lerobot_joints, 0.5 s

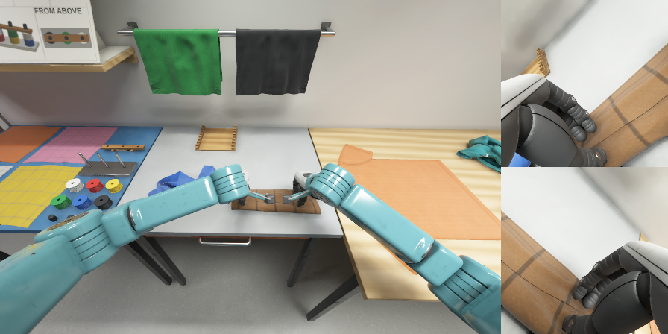R joints 45 30 -47 109 17 -84 51, 542 -150 791, 2 0 -100, 100 -1 2, 20, tips 15 29 124, 21 64 125, 4 64 126. L joints 63 16 -71 97 19 -86 70, 544 25 792, 2 0 -100, -100 1 -2, 20, tips 15 -29 125, 21 -64 126, 4 -64 125. Torso joints 234. Base. Head 0 45. Camera 180 0 1290, 71 0 -71, 0 -100 0
{"right_j1.pos": 45.3, "right_j2.pos": 29.5, "right_j3.pos": -47.4, "right_j4.pos": 109.1, "right_j5.pos": 16.6, "right_j6.pos": -84.4, "right_j7.pos": 50.8, "right_grip.pos": 21, "right_thumb_x.pos": 15.1, "right_thumb_y.pos": 29.1, "right_thumb_z.pos": 124.5, "right_index_x.pos": 21.0, "right_index_y.pos": 63.9, "right_index_z.pos": 125.3, "right_middle_x.pos": 4.2, "right_middle_y.pos": 64.2, "right_middle_z.pos": 125.5, "left_j1.pos": 62.9, "left_j2.pos": 16.2, "left_j3.pos": -71.2, "left_j4.pos": 97.4, "left_j5.pos": 18.6, "left_j6.pos": -86.1, "left_j7.pos": 69.6, "left_grip.pos": 20, "left_thumb_x.pos": 15.4, "left_thumb_y.pos": -29.3, "left_thumb_z.pos": 124.6, "left_index_x.pos": 21.1, "left_index_y.pos": -64.2, "left_index_z.pos": 125.6, "left_middle_x.pos": 4.2, "left_middle_y.pos": -63.6, "left_middle_z.pos": 125.4, "t1.pos": 233.7, "forward.pos": 0.0, "left.pos": 0.0, "turn_left.pos": 0.0, "pan.pos": 0.1, "tilt.pos": 45.0}

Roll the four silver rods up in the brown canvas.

{"right_j1.pos": 47.3, "right_j2.pos": 28.1, "right_j3.pos": -47.1, "right_j4.pos": 104.6, "right_j5.pos": 17.5, "right_j6.pos": -82.7, "right_j7.pos": 49.1, "right_grip.pos": 21, "right_thumb_x.pos": 15.0, "right_thumb_y.pos": 29.2, "right_thumb_z.pos": 124.4, "right_index_x.pos": 20.9, "right_index_y.pos": 63.8, "right_index_z.pos": 124.9, "right_middle_x.pos": 4.2, "right_middle_y.pos": 65.2, "right_middle_z.pos": 125.5, "left_j1.pos": 64.0, "left_j2.pos": 14.9, "left_j3.pos": -70.4, "left_j4.pos": 92.6, "left_j5.pos": 19.4, "left_j6.pos": -83.4, "left_j7.pos": 67.6, "left_grip.pos": 21, "left_thumb_x.pos": 14.4, "left_thumb_y.pos": -29.3, "left_thumb_z.pos": 124.6, "left_index_x.pos": 21.9, "left_index_y.pos": -64.7, "left_index_z.pos": 125.5, "left_middle_x.pos": 4.2, "left_middle_y.pos": -64.8, "left_middle_z.pos": 125.1, "t1.pos": 233.5, "forward.pos": 0.1, "left.pos": 0.0, "turn_left.pos": 0.0, "pan.pos": 0.1, "tilt.pos": 44.9}
